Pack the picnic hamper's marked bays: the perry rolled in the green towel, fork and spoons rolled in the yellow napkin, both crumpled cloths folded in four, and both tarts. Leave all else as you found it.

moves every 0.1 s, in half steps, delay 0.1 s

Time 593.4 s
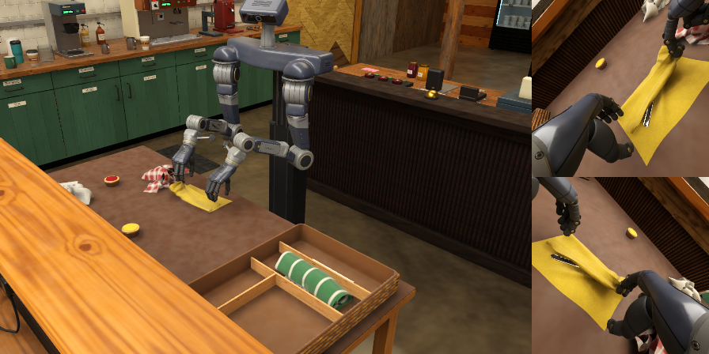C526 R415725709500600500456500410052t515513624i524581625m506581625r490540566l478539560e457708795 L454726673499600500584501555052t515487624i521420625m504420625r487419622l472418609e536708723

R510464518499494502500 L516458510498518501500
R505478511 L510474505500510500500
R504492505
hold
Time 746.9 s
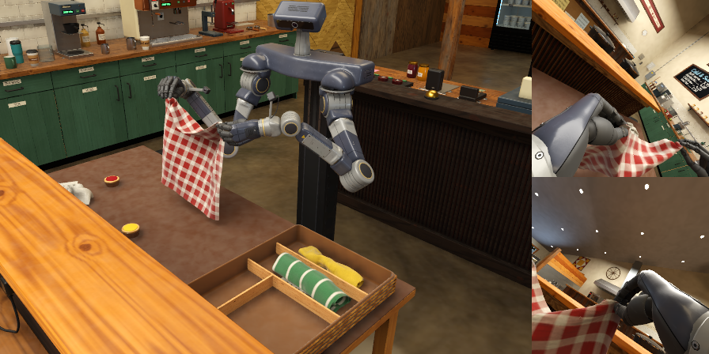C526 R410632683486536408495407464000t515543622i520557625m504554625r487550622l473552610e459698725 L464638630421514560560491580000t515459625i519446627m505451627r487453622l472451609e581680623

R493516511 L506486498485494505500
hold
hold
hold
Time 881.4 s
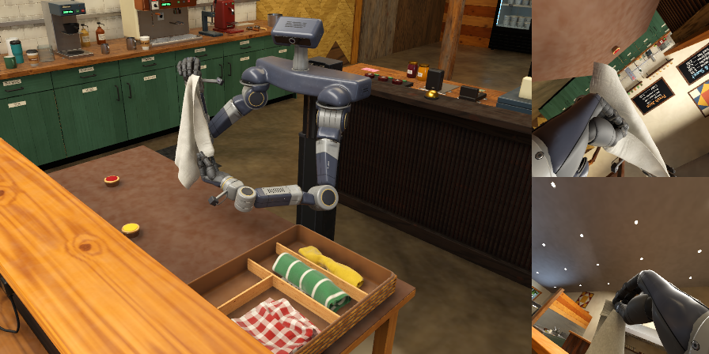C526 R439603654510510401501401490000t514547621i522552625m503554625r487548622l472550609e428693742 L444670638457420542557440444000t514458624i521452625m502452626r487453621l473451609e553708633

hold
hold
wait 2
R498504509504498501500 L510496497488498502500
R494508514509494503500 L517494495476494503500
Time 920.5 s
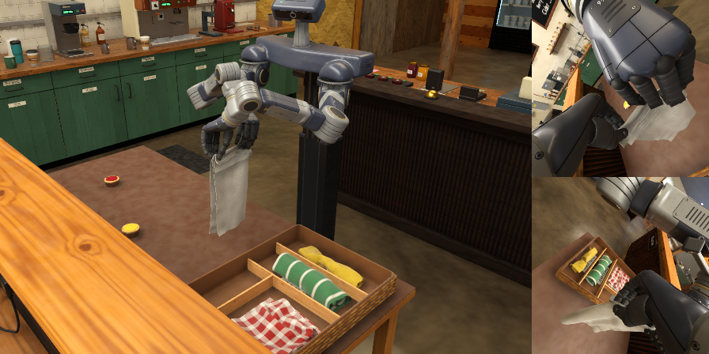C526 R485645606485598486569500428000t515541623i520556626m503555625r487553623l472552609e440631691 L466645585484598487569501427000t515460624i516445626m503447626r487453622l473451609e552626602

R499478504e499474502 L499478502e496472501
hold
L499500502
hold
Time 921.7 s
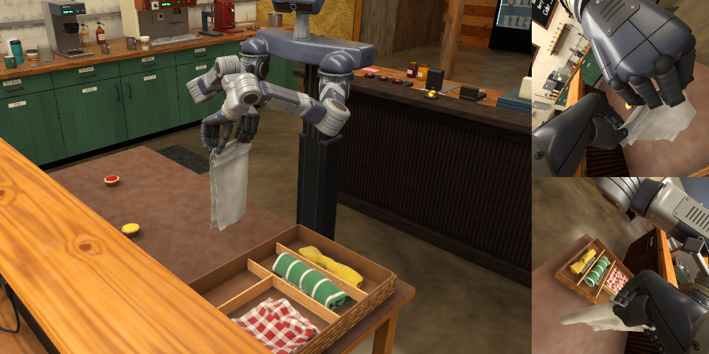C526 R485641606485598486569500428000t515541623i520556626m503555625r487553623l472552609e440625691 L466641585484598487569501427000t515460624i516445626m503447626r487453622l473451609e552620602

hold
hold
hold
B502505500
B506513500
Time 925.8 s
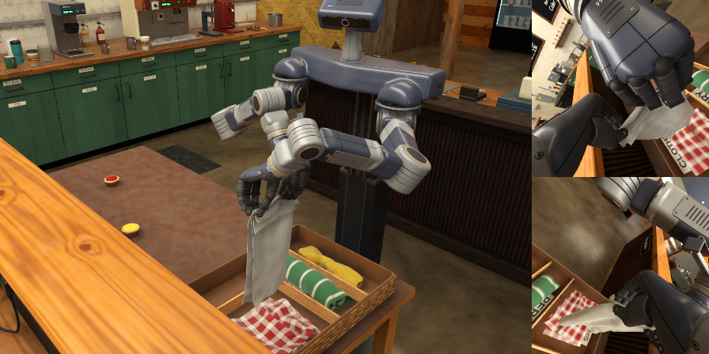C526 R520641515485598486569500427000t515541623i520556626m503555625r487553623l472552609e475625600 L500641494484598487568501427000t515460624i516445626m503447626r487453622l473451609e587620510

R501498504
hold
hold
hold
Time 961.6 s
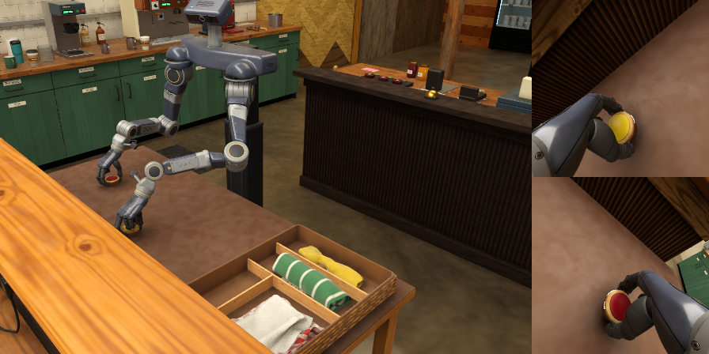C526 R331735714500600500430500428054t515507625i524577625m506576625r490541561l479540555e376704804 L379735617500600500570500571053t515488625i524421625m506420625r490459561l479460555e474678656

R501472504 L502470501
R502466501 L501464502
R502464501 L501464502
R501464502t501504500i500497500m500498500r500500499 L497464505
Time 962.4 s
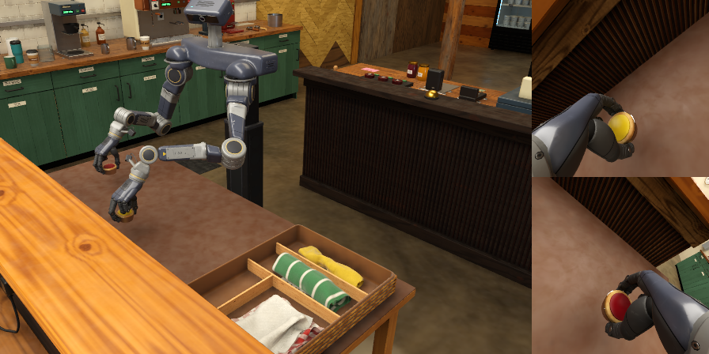C526 R329720715500600500430500428053t515508625i524576625m506576625r490541561l479540555e368701803 L374720621500600500570500571052t515488625i524421626m506420625r490459561l479459555e471674653

R490452507 L459450536t500495500i499503500m500503500e457474490
R490454507 L459452536e454476493
R490466507 L455466539e451478498
R489478505 L453480544
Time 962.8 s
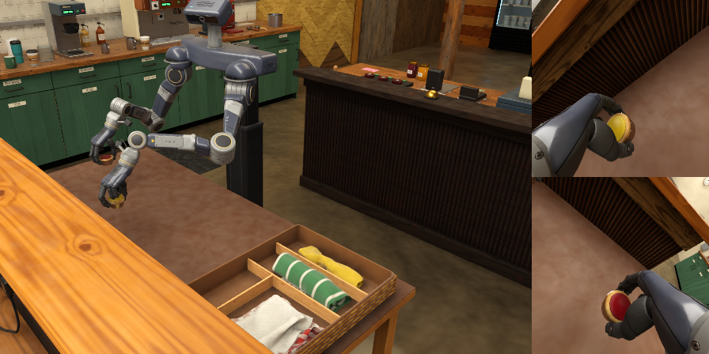C526 R326710716500600500430500428053t516508625i524576625m506575625r490541560l479540555e360697802 L364710628500600500570500571049t515486625i523423626m506421626r490459561l479459555e462668651

R489484505t500505500i499497500m500497499 L451484544t500495499i500502499m500504499
R491486505 L451484544
R491486505 L451484544
R489484505 L451484544
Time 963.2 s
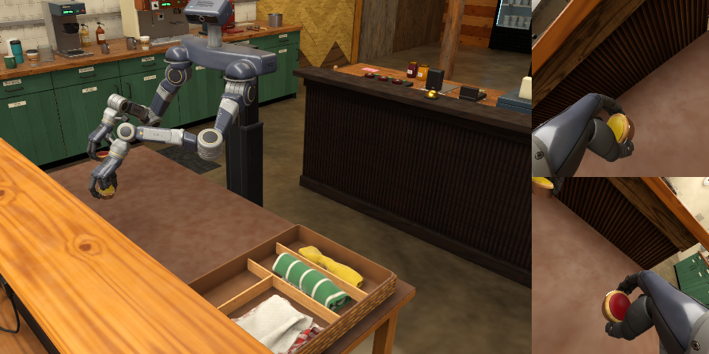C526 R324707717500600500430500428052t515508625i523575626m506575625r490541560l479540555e357695802 L352707638500600500570500571048t515486624i523424625m506421625r490459561l479459555e451665653

R489484505 L451484544e444478517
R491486505 L454486541
R497490503 L474490525
L494494508
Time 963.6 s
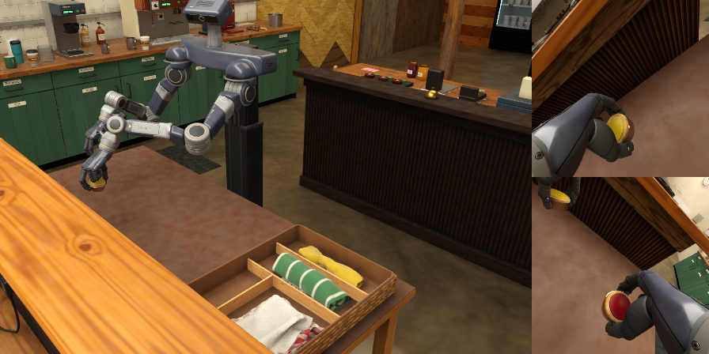C526 R321704718500600500430500428051t515508625i523575626m506575625r490541560l479540555e354693802 L341704647500600500570500571048t516485624i523424625m506422625r490459561l479459555e439661656

hold
hold
hold
hold
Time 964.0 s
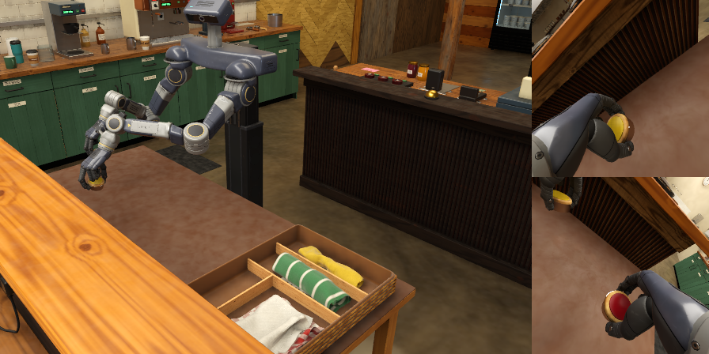C526 R321704718500600500430500428051t515509625i523575626m506574625r490541560l479540555e354693802 L341704647500600500570500571047t516485624i523424625m506422625r490459561l479459555e438661657

L502500501
L504500501t499496500
Rt499504500i501497500
R502498501
hold
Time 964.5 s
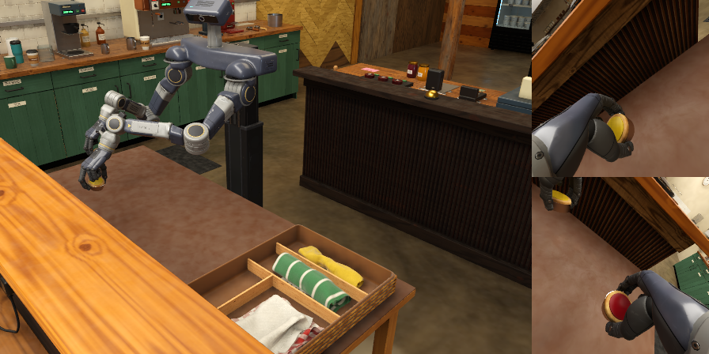C526 R321704718500600500430500428051t515509625i523575626m506574625r490541560l479540555e354693802 L341704647500600500570500571047t515485624i523424625m506422625r490459561l479459555e438661657

hold
B500502500
B500506500
B500512500
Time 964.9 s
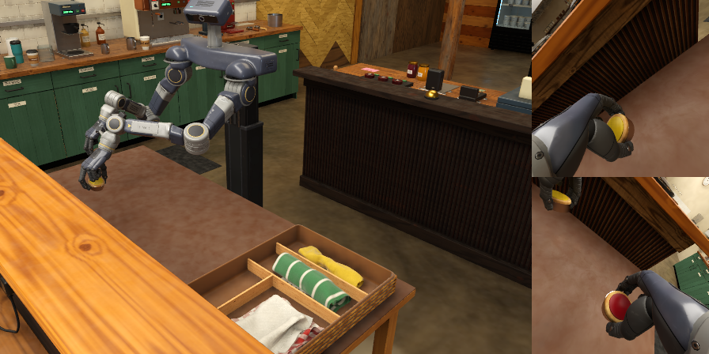C526 R321704718500600500430500428050t514509624i524574626m506574625r490541560l479540555e354693802 L341704647500600500570500571047t515485624i523424625m506422625r490459561l479459555e439661657

B500519500
B500526500
B500531500
B499537500
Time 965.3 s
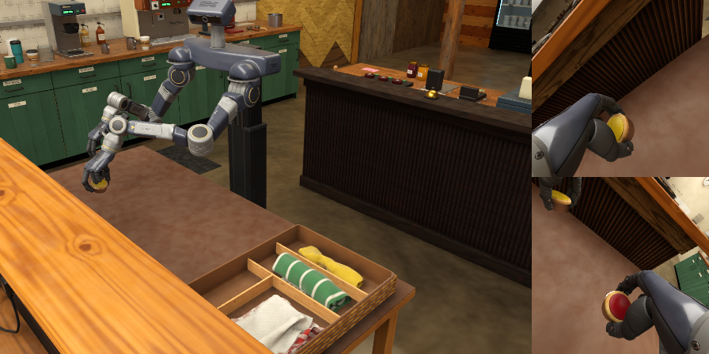C526 R327704712500600500430500428050t514509624i524574626m506574625r490541560l479540555e360693796 L347704642500600500570500571047t515485624i523424625m506422625r490459561l479459555e445661651

B499542501
Rt501504500i499498499 B500547501
B500552500
B500556500
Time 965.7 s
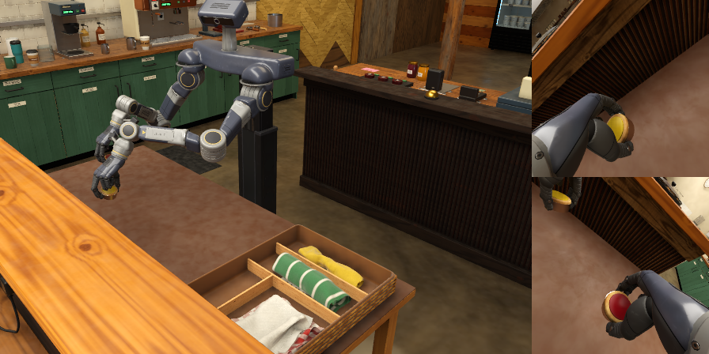C526 R340704699500600500430500428050t514509624i524574626m506574625r490541560l479540555e373693784 L360704629500600500570500572047t515485624i523424625m506422625r490459561l479459555e458661638

B499559501
B499563501
B499566500
B500568500
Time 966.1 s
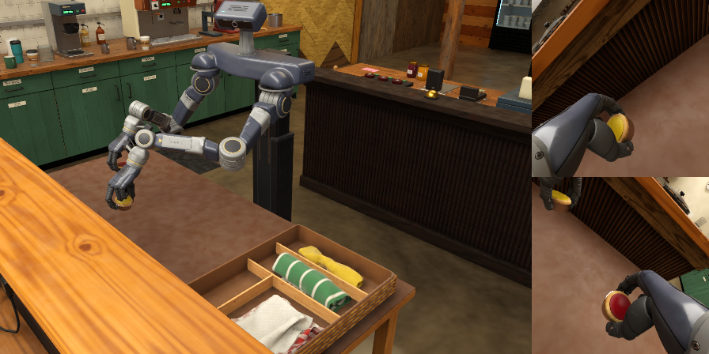C526 R362704678500600500430500428050t515509624i523574625m506574625r490541560l479540555e398693760 L382704607500600500570500572047t515485624i523424625m506422625r490459561l479459555e483661615

B500569500
B499570501
B499571501
B500571500
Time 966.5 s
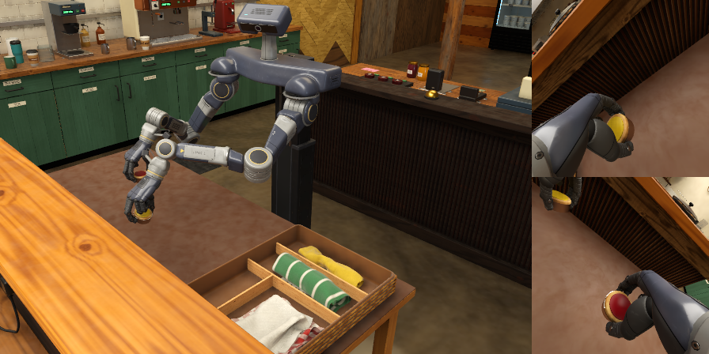C526 R385704656500600500431500428050t515509624i523574625m506574625r490541560l479540555e421693738 L405704585500600500570500572047t515485624i523424625m506422625r490459561l479459555e506661593

B500570500
B499568501
B499566501
Rt501505500i500497500m500497500 B500564500
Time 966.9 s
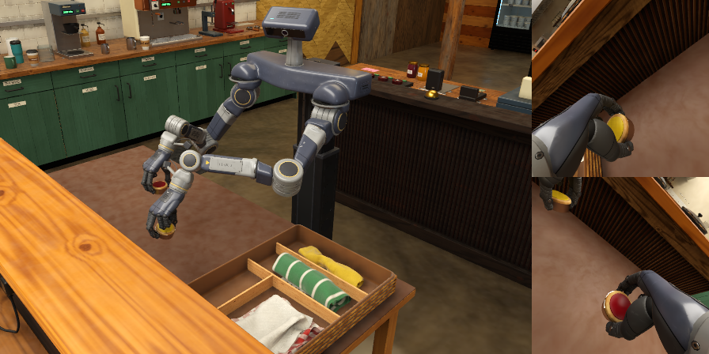C526 R405704637500600500431500428050t515509624i523574625m506574625r490541560l479540555e438693722 L425704566500600500570500572047t515485624i523424625m506422625r490459561l479459555e523661577

B500561500
Ri500496500m500497500 B499558500
B499554501
B500549501
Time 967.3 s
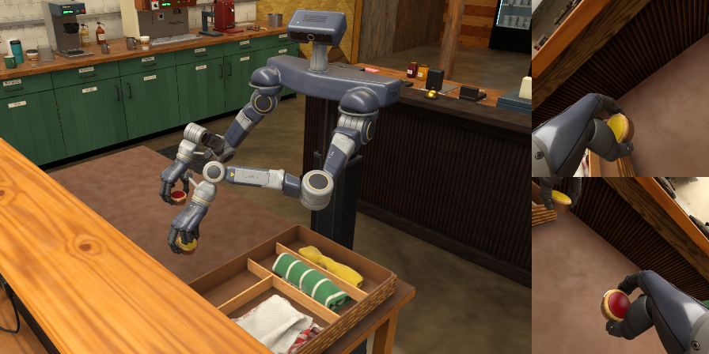C526 R427704616500600500431500428048t516510625i524573626m506572625r490541560l479540555e462693698 L448704545500600500570500572047t515485624i523424625m506422625r490459561l479459555e547661553

B500544500
B500539500
B500533500
B500527500
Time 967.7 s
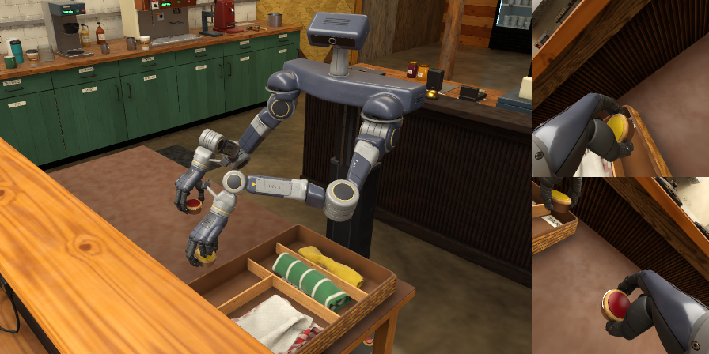C526 R440704603500600500431500428047t516510625i524573626m506572625r490541560l479540555e472693688 L460704533500600500570500572047t515485624i523424625m506422625r490459561l479459555e557661543

Rt500505500 B499521500
B499515500
B500509500
hold
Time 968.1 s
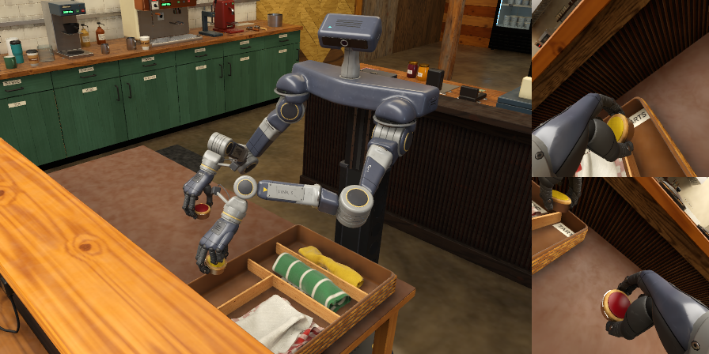C526 R448703596500600500431500428047t515510625i524573626m506572625r490541560l479540555e480693681 L468704526500600500570500572047t515485624i523424625m506422625r490459561l479459555e565661536

hold
hold
hold
hold
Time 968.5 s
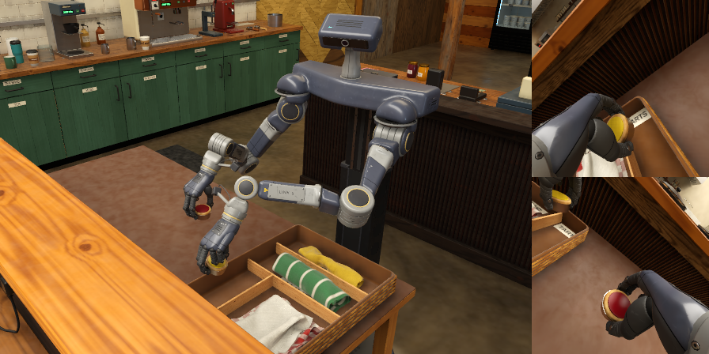C526 R447704596500600500431500428047t515510625i524573626m506572625r490541560l479540555e480693681 L468704526500600500570500572047t515485624i523424625m506422625r490459561l479459555e565661536

hold
hold
hold
hold
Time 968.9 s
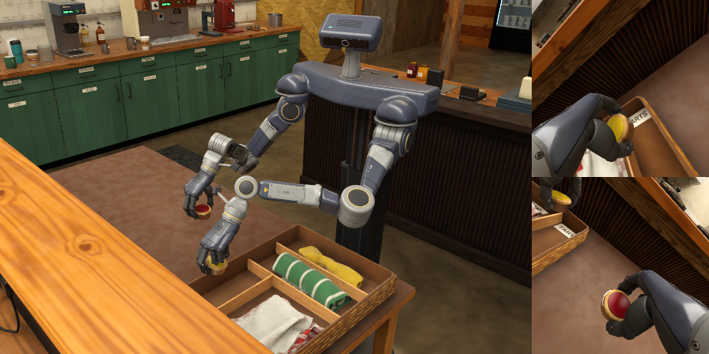C526 R448704596500600500431500428047t515510625i524573626m506572625r490541560l479540555e480693681 L468704526500600500569500572047t515485624i523424625m506422625r490459561l479459555e565661536

L499526498497500497500
L498552494494500494500
L498562492491502492500
L498562492491502492500
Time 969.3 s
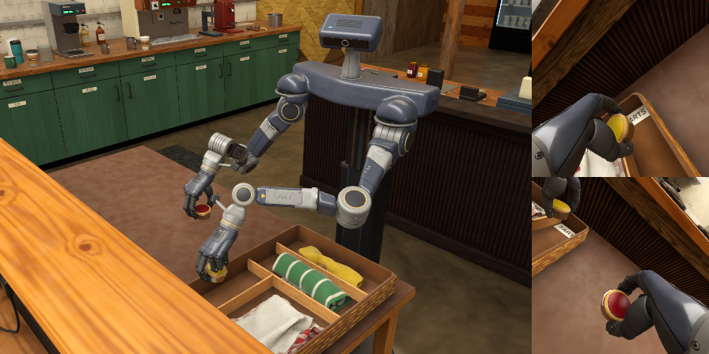C526 R448704596500600500431500428047t515510625i524573626m506572625r490541560l479540555e480693681 L467713524505600496570500572047t515485624i523424625m506422625r490459561l479459555e563664539

L499556496494500494500
L500550500494500495500e488508514
L502548499495500497500
L500546500495500497500
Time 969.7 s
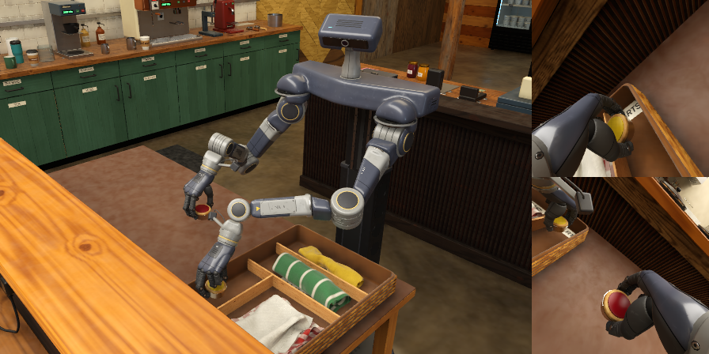C526 R448704596500600500431500428047t515510625i524573626m506572625r490541560l479540555e480693681 L467726523509599492570500571047t515485624i523424625m506422625r490459561l479459555e560667542

L502540499
L502530501
L502520501
L502512501
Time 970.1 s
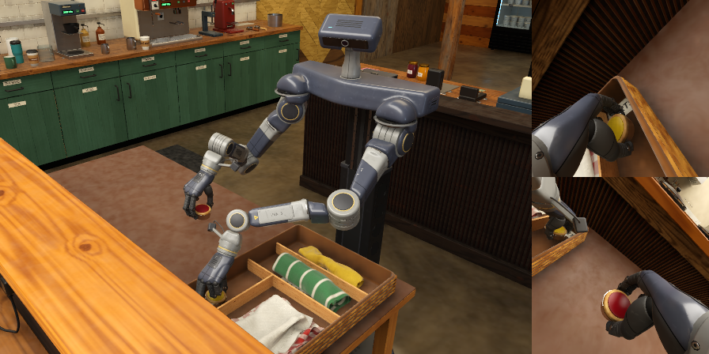C526 R448704596500600500431500428047t515510625i524573626m506572625r490541560l479540555e480693681 L467733523510599490570500571047t515485624i523424625m506422625r490459561l479459555e559669544

L502506501
hold
hold
hold
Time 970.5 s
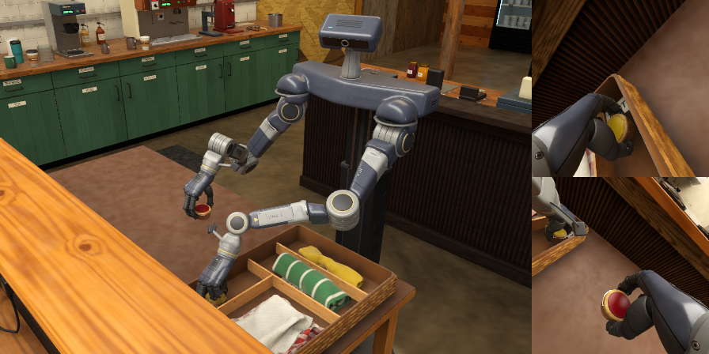C526 R448704596500600500431500428047t515510625i524573626m506572625r490541560l479540555e480693681 L467734523510599490570500571047t515485624i523424625m506422625r490459561l479459555e559670545

L504498501t500498500m500502500
L504500501t500501500i500501500m500501500
Lt500502500i500498500m500498500
Lt500503500i500497500m500497500
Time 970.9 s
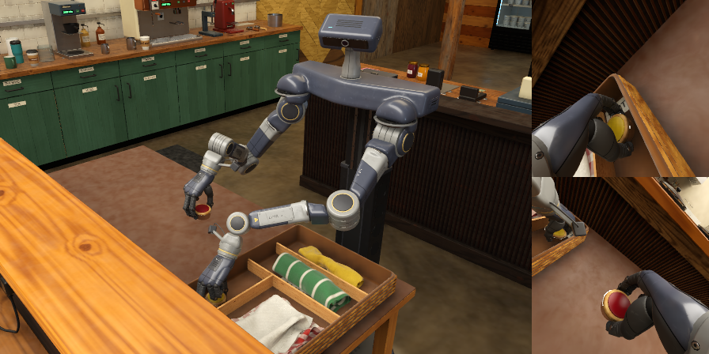C526 R448704596500600500431500428047t515510625i524573626m506572625r490541560l479540555e480693681 L467735523510599490570500571048t515487624i523424625m506422625r490459561l479459555e559670545

Lt500503500i500495500m500495500
Lt500507500i500490500m500492500r500500501l500500501
Lt500511500i500483500m500488500r500500502l500501502
Rt499505499 Li500483500m500491500r500501503l500502503
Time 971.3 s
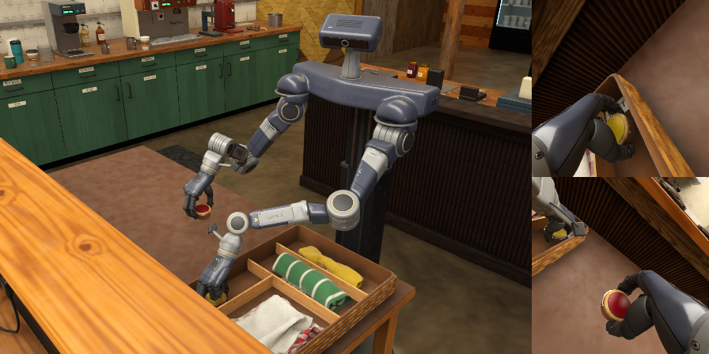C526 R448704596500600500431500428047t515510625i524573626m506572625r490541560l479540555e480693681 L467735523510599490570500571067t515494625i523413625m506412625r490459562l478460556e559670545

Li500487500r500501503l501501503
Li500499500r500500502
Li500505500r500500502
Ll500500501
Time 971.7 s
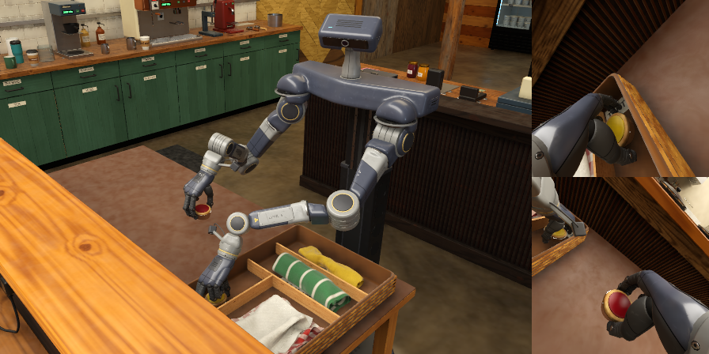C526 R448704596500600500431500428047t514511624i524573626m506572625r490541560l479540555e480693681 L467735523510599490570500571079t515500624i523403625m506407625r490460565l479461559e559670545

Lr500500501
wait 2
L502482501
Rt501504500 L502462501
L504438501
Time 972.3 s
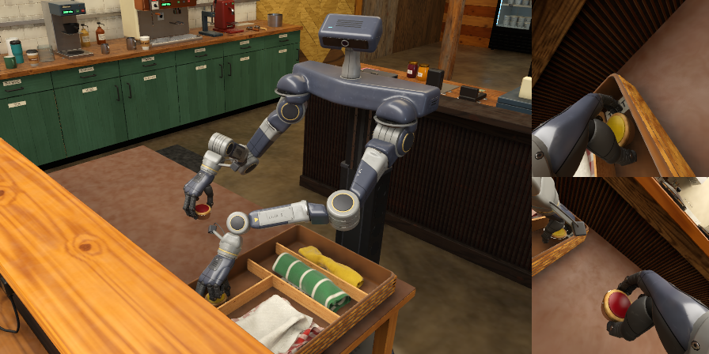C526 R448704596500600500431500428047t514511624i524573626m506572625r490541560l479540555e480693681 L467733523510599490570500571077t515500624i523407625m506407625r490460566l478461560e559670545

L506420500e502466479
L515406493
L531406484
L555432473499502502500
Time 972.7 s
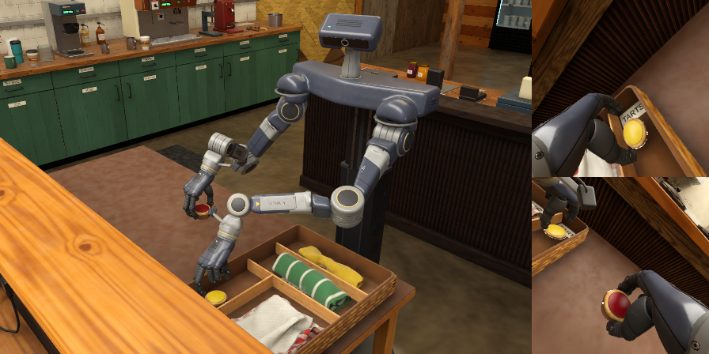C526 R448704596500600500431500428047t515511624i524573626m506572625r490541560l479540555e480693681 L468717523509599490570500571077t515500624i523407625m506407625r490460566l478461560e561663540

R507498496 L573462465495506506500e576504460
R521498473 L580478461494506506500e588510465
R534500448 L580480461494506506500e588512473
R539502436 L580480461494506506500e590512479
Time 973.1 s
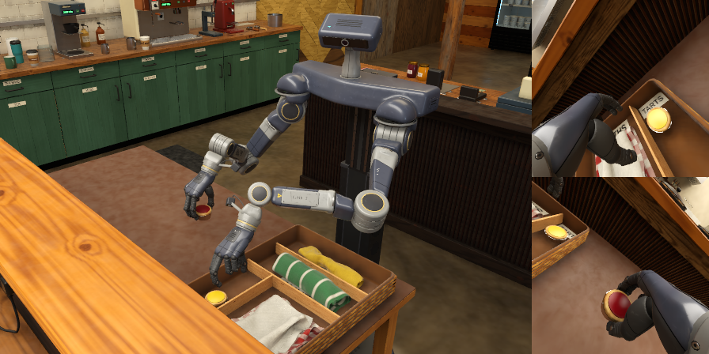C526 R449704594500600500431500428047t515511624i524573626m506572625r490541560l479540555e479693679 L482706516506599486572505569077t515500624i523407625m506407625r490460566l478461560e577663532

R539502436 L580480461494506508500e590512487
R540502438 L579478464496506507500e590510494
R540502438 L579476464495508506500e588506501
R540502438 L579478464494508506500e588506507
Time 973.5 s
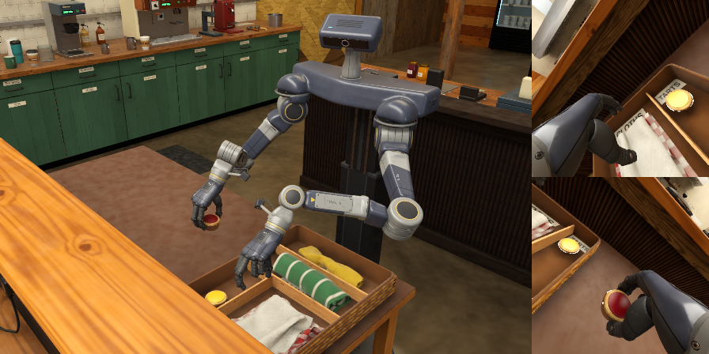C526 R458705579500600500431500428047t515510624i524573626m506572625r490541560l479540555e475690668 L499701507499598482575513565077t515500624i523407625m506407625r490460566l478461560e598666529

R540502438498502501500 L579478464494506508500e585504512
R538502440 L579478464494506508500e582504517
R538502438 L579478464494506506500e580500522
R538502438500500500500 L579478464494506506500e577498527
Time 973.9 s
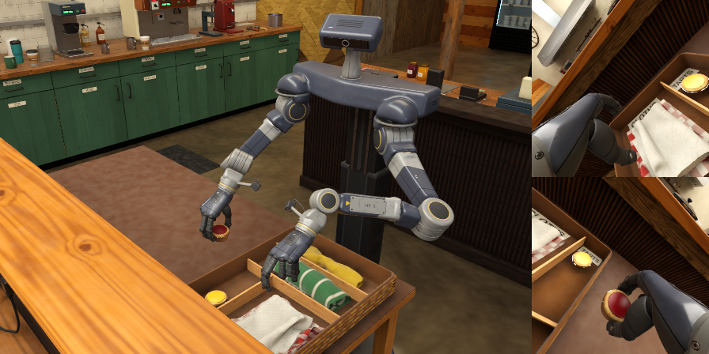C526 R466705565500600500430500428047t515510624i524573626m506572625r490541560l479540555e473687655 L516696498492597477577521560077t515500624i523407625m506407625r490460566l478461560e618667531

R538504440 L571480466495506506500e569496527
R539516442 L544488480497504503500e538496516
R540528444 L513494496
R538534445 L499498502
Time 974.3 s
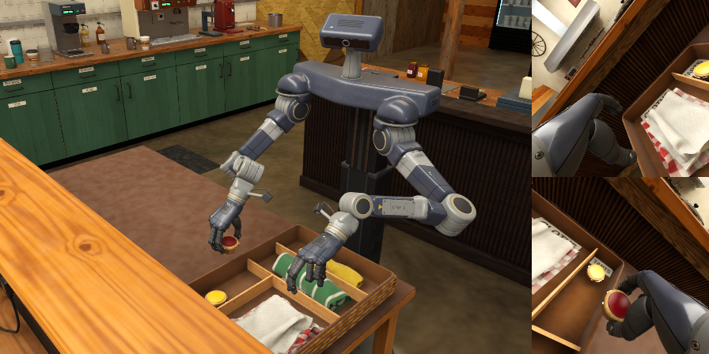C526 R475708551500600501430500429047t515510624i524573626m506572625r490541560l479540555e475683642 L531693490487596474579526556077t515500624i523407625m506407625r490460566l478461560e633667537

R535538450
R526552467
R515562487
R506542500e507508504
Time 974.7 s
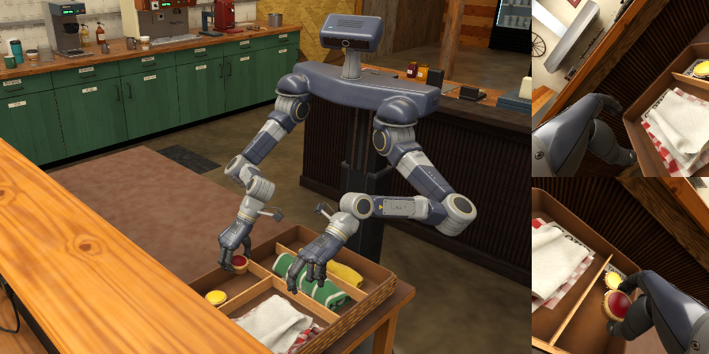C526 R483717540500600501430500429047t515510624i524573626m506572625r490541560l479540555e480683634 L531693490487596474579526556077t515500624i523407625m506407625r490460566l478461560e633667537

R501514504
hold
hold
hold
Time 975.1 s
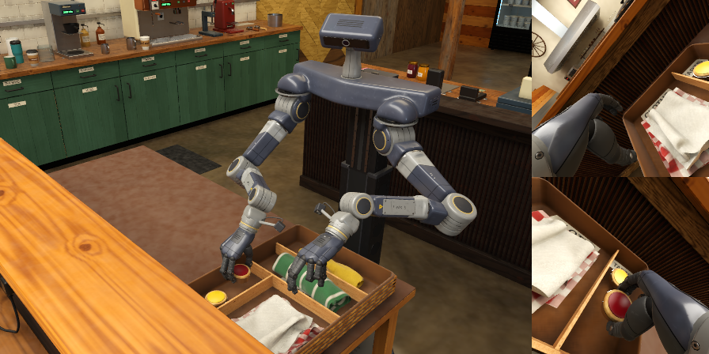C526 R483723539500600500430500429047t515510624i524573626m506572625r490541560l479540555e481684634 L531693490487596474579526556077t515500624i523407625m506407625r490460566l478461560e633667537

hold
R499496504
L497496505
hold
hold
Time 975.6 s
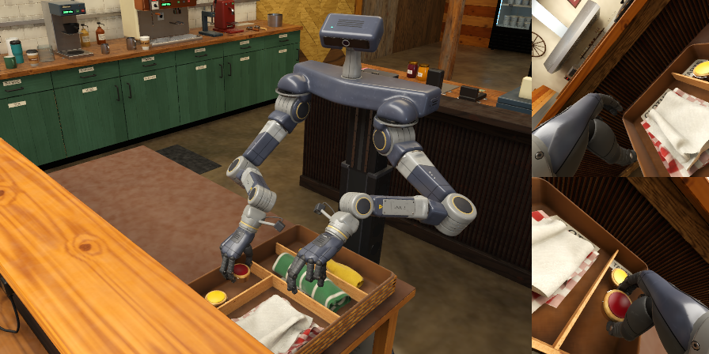C526 R483723540500600500430500429047t515510624i524573626m506572625r490541560l479540555e481684635 L530692491487596474579526556077t515500624i523407625m506407625r490460566l478461560e633667537

hold
R506524505503500503500
R508548506507500508500
R506546505
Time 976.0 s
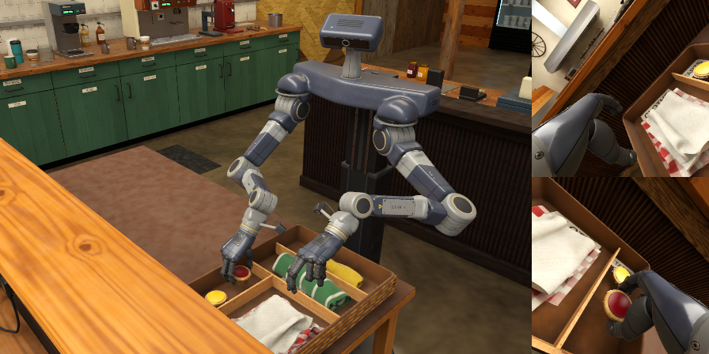C526 R484729540497600503430500429047t515510624i524573626m506572625r490541560l479540555e483685634 L530692491487596474579526556077t515500624i523407625m506407625r490460566l478461560e633667537

R503532503
R501520504500500500500
R499512502
hold
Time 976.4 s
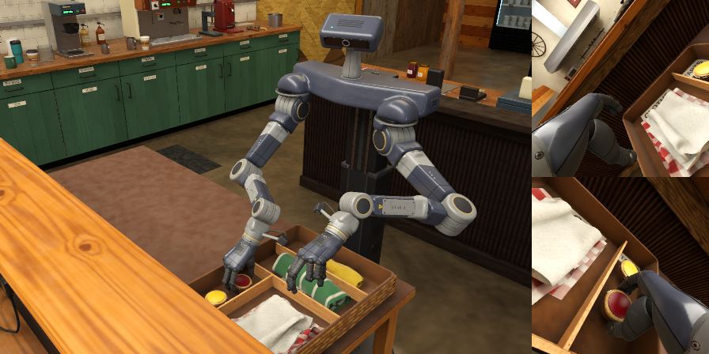C526 R484734540496600504430500429047t515510624i524573626m506572625r490541560l479540555e484687634 L530692491487596474579526556077t515500624i523407625m506407625r490460566l478461560e633667537

hold
hold
R501500504t501502501i500498500m500499500
Rt500501500i500499500m500499500
